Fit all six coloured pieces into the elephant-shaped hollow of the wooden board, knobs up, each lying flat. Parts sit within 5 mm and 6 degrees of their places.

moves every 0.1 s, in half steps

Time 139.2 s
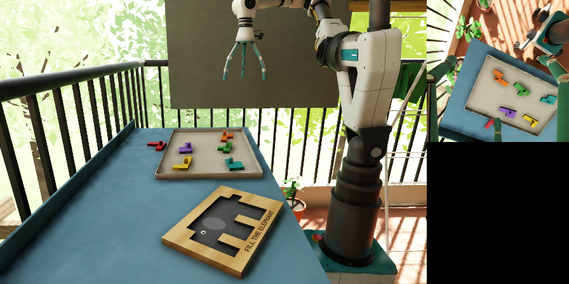C519 R536528546500600500494500400175t500404700i583548700m417548700e617442582

R502498498
B500505500
B500516500
B500532500
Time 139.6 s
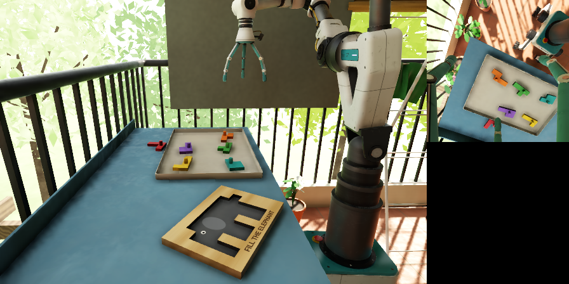C519 R536529544500600499494499400175t500404700i583548700m417548700e616442579

B500547500
B500558500
B500561500
B500558500
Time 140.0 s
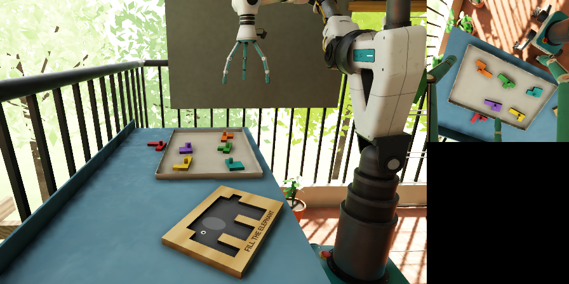C519 R534528518501600500494500400175t500404700i583548700m417548700e614441556

B500549500
B500537500
B500521500
hold
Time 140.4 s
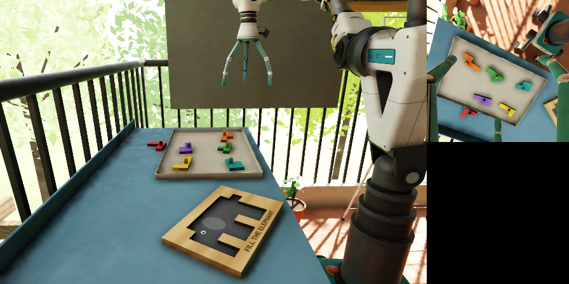C519 R533528504500600501494501400175t500404700i583548700m417548700e615443541

hold
hold
hold
hold
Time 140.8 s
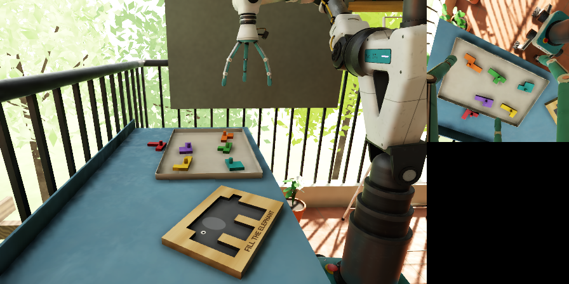C519 R533529508500600499494499400175t500404700i583548700m417548700e615443542

hold
hold
hold
hold
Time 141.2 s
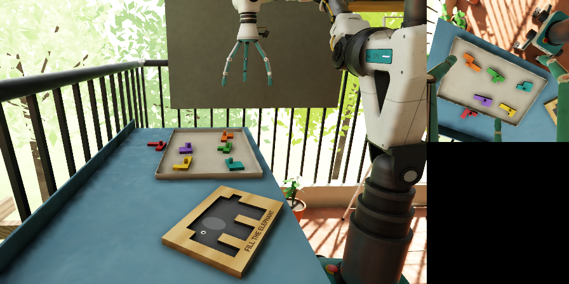C519 R533528506500600500494500400175t500404700i583548700m417548700e614442541

hold
hold
R502498500
R505500505500502500500
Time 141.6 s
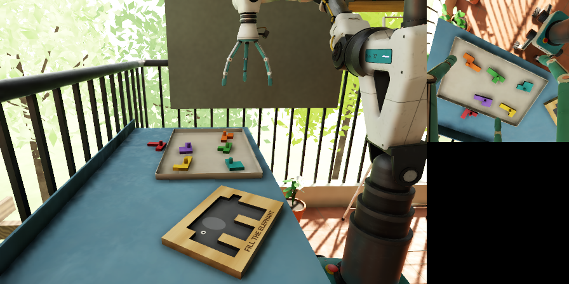C519 R533529506500600500494500400175t500404700i583548700m417548700e614442541

R508502513498504502500
R512506525496508503500
R513512534496510503500e529546532
R516520540494514503500e532558538
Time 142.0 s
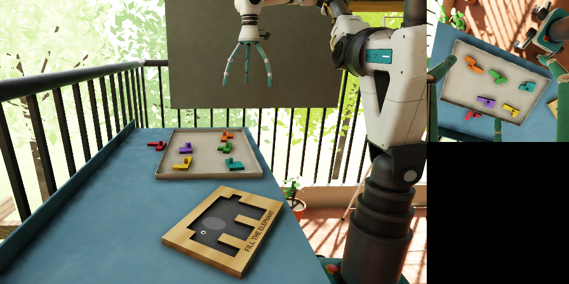C519 R535530511499600498490498401175t500404700i583548700m417548700e618446544

R517528544494514503500e535572543
R519536544492516503500e537582545
R518544542490514503500e531594546
R515554536490514501500e525606547
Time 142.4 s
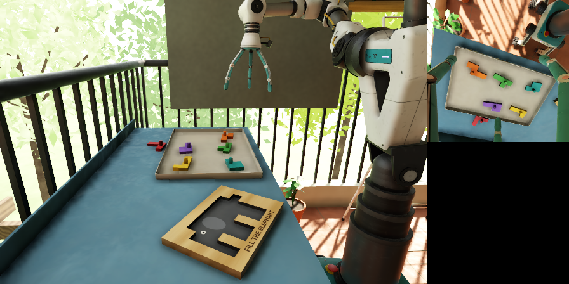C519 R537537518497600493481492402175t500404700i583548700m417548700e624458551

R510564527490512499500e513614547
R504572514490508498500e500620542
R494578501490504498500e487622538
R486580486491500497500e470624533
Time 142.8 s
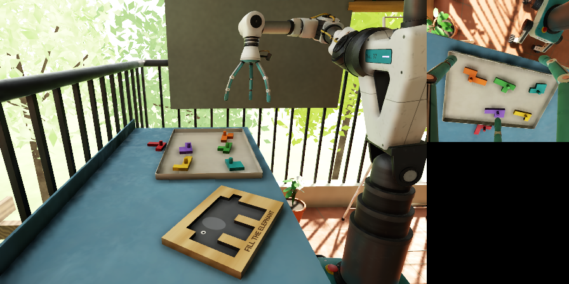C519 R538549520497599486477486404175t500404700i583548700m417548700e625478558

R476578473493496497500e455620527
R468574460495492497500e438610519
R462566451499490496500e429596511
R457560444504488497500e418584506
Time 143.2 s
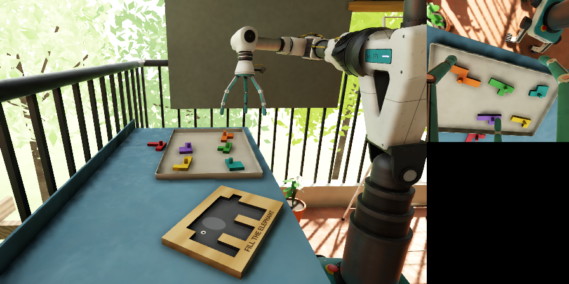C519 R533562514500599483480483403175t500404700i583548700m417548700e616497562

R455550440506486499500e411570497
R453542440508484501500e410554491
R453530442510482501500e409538487
R456522446514482500500e411526485
